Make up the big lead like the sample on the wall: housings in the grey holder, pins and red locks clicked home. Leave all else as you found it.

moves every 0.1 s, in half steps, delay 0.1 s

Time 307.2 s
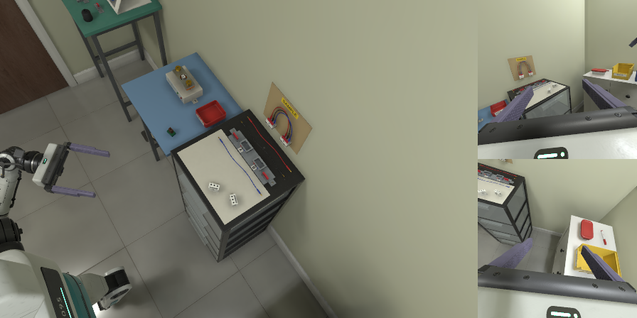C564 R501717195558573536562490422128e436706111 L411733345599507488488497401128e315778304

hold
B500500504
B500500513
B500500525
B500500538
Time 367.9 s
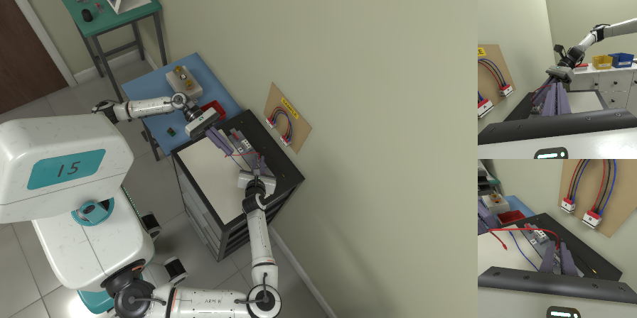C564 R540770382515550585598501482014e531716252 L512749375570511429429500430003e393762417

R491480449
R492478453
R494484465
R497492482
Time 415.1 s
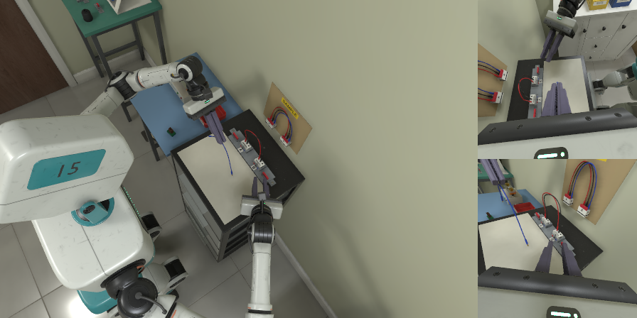C564 R539762355508556583600501491023e524726225 L503737380540578452423500436003e417727425

L503510499503500503500
hold
hold
hold
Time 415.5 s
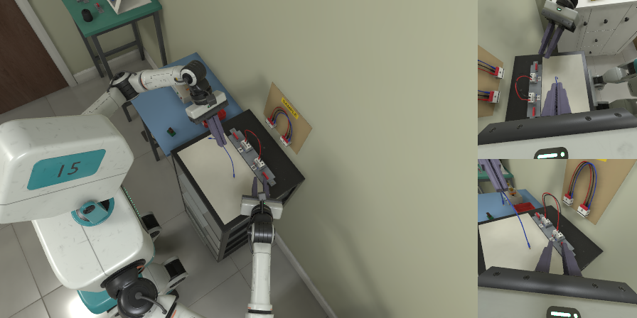C564 R539761355508556583600501491023e524726225 L504741379536582456423500436003e418726425

hold
hold
hold
hold
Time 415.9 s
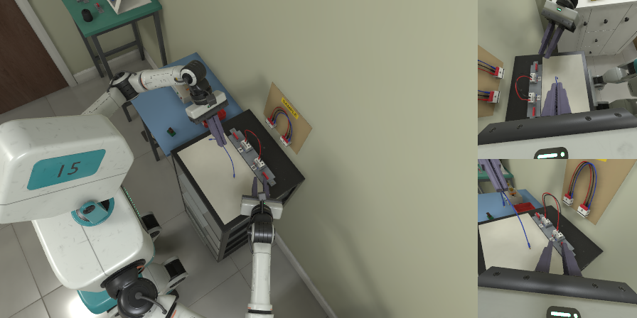C564 R539761355507556583600501491023e524726225 L504741379536582456423500436003e418726425

hold
R487504500499500497500
R470510503497502495500
R446520506498504493500
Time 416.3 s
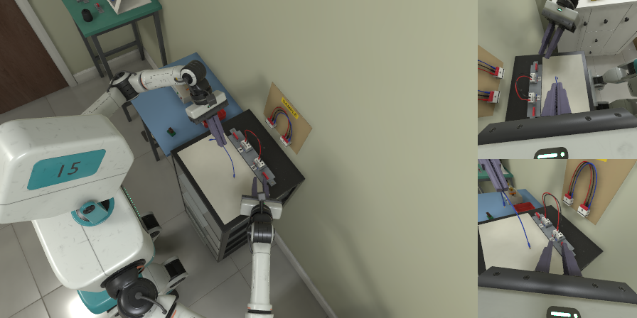C564 R538762355508556582600500491023e524726225 L504741379536582456423500436003e418726425

R429526507496506492500
R422526507495506490500
R426524508497506491500
R443518507498506493500
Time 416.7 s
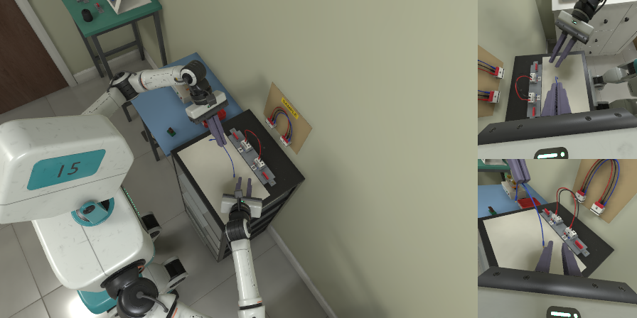C564 R523767357515558580599493487023e525730228 L504741379536582456423500436003e418726425

R463510503497504495500
R483504501
R496502501
hold
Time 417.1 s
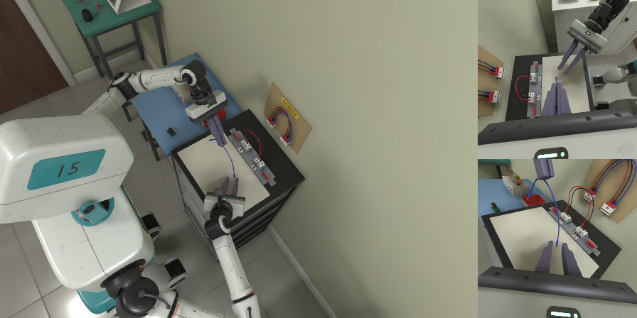C564 R514769358520558579598489484023e525735233 L504741379536582456423500436003e418726425

hold
R501504504502500501497
R503508509
R503514516
R506518521501498503500e501506515
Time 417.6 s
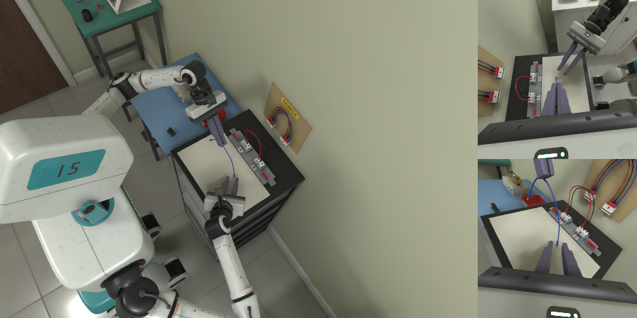C564 R515770359519558579598489484023e525736234 L504741379536582456423500436003e418726425

R507518523e501506515
R505516523502500501500e503506518
R503514518e501510515
R503508511
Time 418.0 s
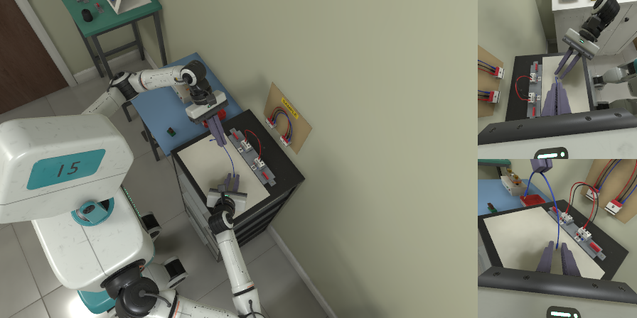C564 R516774364518557580598491485020e526738238 L504741379536582456423500436003e418726425

R502504507
hold
R500500500
R500500500500500500480
